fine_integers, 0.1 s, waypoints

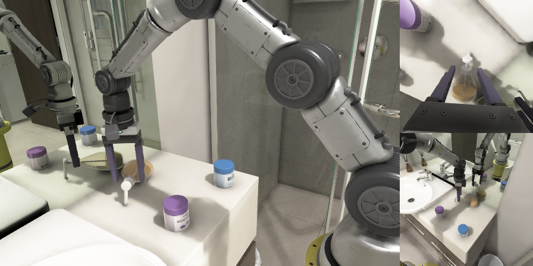R 474 -212 61, 0 0 -100, 98 17 0, 54. Camera 166 363 429, 20 -90 -38, -98 -19 -4
47364,-21249,6109,-20169,-24054,28,5400

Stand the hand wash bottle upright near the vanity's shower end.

47394,-21282,5243,-20190,-24073,15,2600
